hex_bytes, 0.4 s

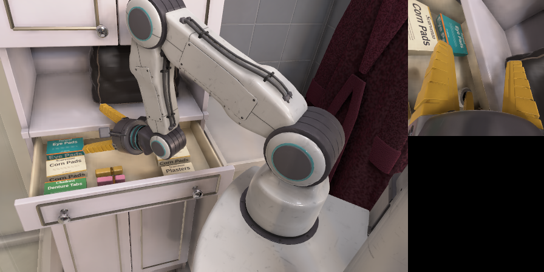R -218 542 682, -76 38 53, -12 -88 46, 100. Camera 1395, 7 61 79, 99 -11 0

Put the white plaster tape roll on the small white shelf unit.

8856F461F9587E3887005
